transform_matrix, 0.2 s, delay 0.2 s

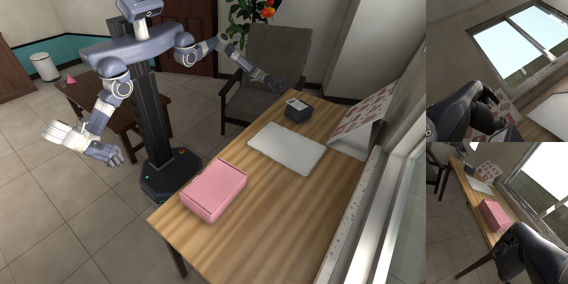R 352 -420 963, 14 11 -98, 76 63 18, 0, tips 21 45 80, 17 48 124, 6 44 74, -10 40 66, -22 39 60. L 547 493 936, 82 -27 -50, -48 16 -86, 17, tips 15 -24 124, 15 -69 126, 6 -43 75, -10 -40 66, -22 -39 60. Base. Camera 1010 -576 1621, -49 52 -70, 74 67 -2
right matrix: -0.639 0.757 0.136 0.352 0.769 0.629 0.110 -0.420 -0.002 0.175 -0.985 0.963; gripper: 0.000; thumb: 0.021 0.045 0.080; index: 0.017 0.048 0.124; middle: 0.006 0.044 0.074; ring: -0.010 0.040 0.066; little: -0.022 0.039 0.060
left matrix: -0.309 -0.477 0.823 0.547 -0.951 0.158 -0.265 0.493 -0.003 -0.865 -0.502 0.936; gripper: 0.017; thumb: 0.015 -0.024 0.124; index: 0.015 -0.069 0.126; middle: 0.006 -0.043 0.075; ring: -0.010 -0.040 0.066; little: -0.022 -0.039 0.060
base: 0.000 0.000 0.000

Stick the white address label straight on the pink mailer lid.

right matrix: -0.638 0.757 0.136 0.352 0.770 0.629 0.110 -0.419 -0.003 0.175 -0.985 0.964
left matrix: -0.309 -0.476 0.823 0.547 -0.951 0.158 -0.265 0.494 -0.004 -0.865 -0.502 0.936; gripper: 0.016; thumb: 0.015 -0.025 0.124; middle: 0.006 -0.044 0.075; little: -0.021 -0.039 0.060
base: -0.003 0.081 0.029
